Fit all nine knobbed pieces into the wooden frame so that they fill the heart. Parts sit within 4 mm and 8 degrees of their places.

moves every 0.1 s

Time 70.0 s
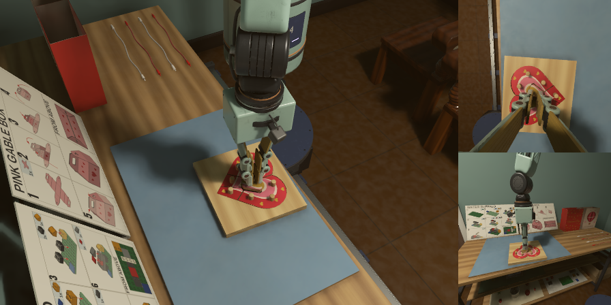C550 R513692395500600500405500468010e519500442

R500506500
R500506499
R500504499
R500503500
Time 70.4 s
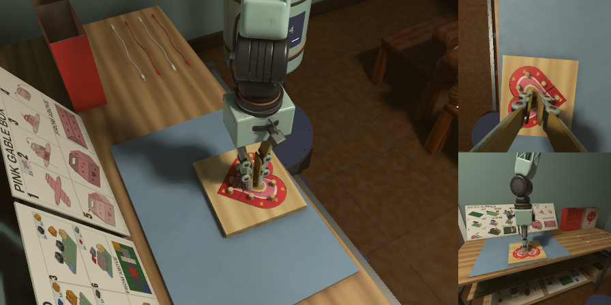C550 R513695394500600500405500468010e519502440

hold
hold
R500501500500500500510
hold
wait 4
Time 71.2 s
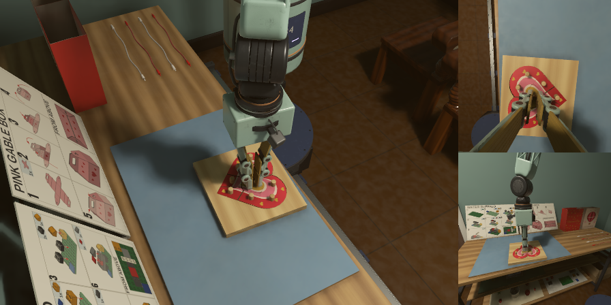C550 R513695394500600500405500468010e518502440

hold
hold
R501498500
R500491500
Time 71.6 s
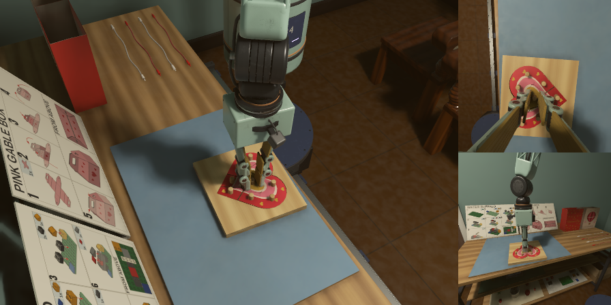C550 R513695394500600500405500468020e519502440

R500482501500500500540
R500469503500500500540
R501459506500500500540
R501452513501500500540
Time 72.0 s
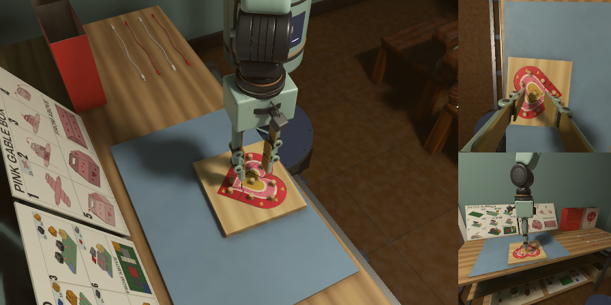C550 R513682396500600499405500468057e520492449

R502451519501500500540
R502456524501500500540
R503463527501500500540
R502475522501500500540
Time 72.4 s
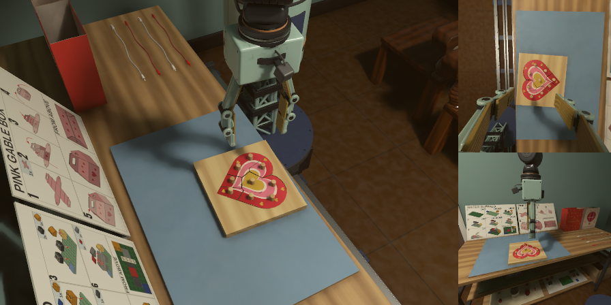C550 R514663406500600499405499468112e522477467

R502485516502500499540
R501494508502500499540
R500498501502500500535
hold
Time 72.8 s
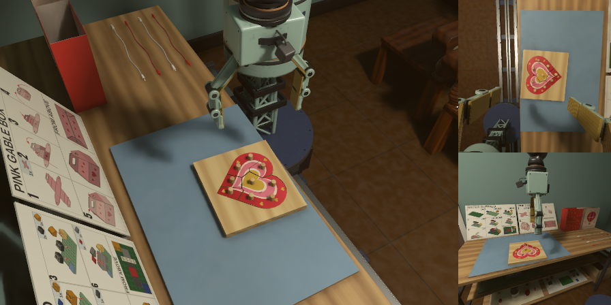C550 R514658410500600499405500468169e522473472

hold
hold
hold
hold
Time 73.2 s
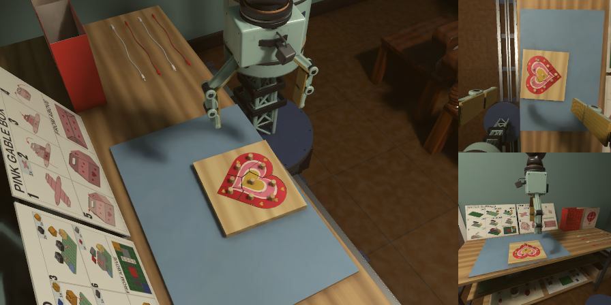C550 R514659410500600500405500468175e522474471

hold
hold
hold
hold
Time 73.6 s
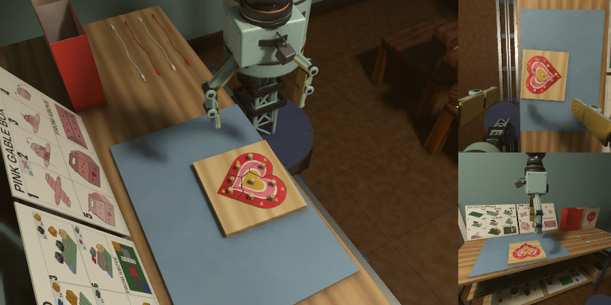C550 R514659410500600500405500468175e522474471

hold
hold
hold
hold
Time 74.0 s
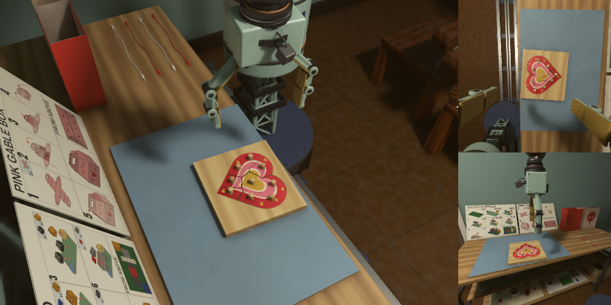C550 R514659410500600500405500468175e522474471

done
